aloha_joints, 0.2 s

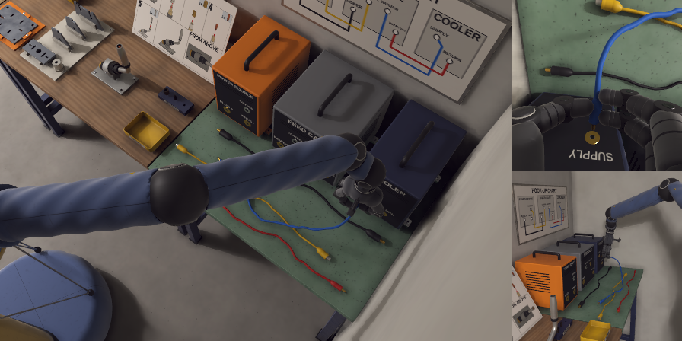R joints -27 115 -23 56 -44 46 8, 499 -1137 951, 11 -4 -99, 31 95 -1, 6, tips 0 -16 158, 15 12 161, -15 14 160. Torso joints 639. Base. Camera -109 -1013 2281, 43 13 -90, 28 -96 -1
[-0.479, 2.013, -0.410, 0.975, -0.769, 0.798, 0.137, 0.04, 0.000, -0.016, 0.158, 0.015, 0.012, 0.161, -0.015, 0.014, 0.160, 0.639, 0.000, 0.000, 0.000]

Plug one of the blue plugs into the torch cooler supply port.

[-0.500, 2.016, -0.397, 0.963, -0.765, 0.807, 0.140, 0.00, 0.000, -0.007, 0.153, 0.015, 0.002, 0.156, -0.015, 0.006, 0.156, 0.639, 0.000, 0.000, 0.000]
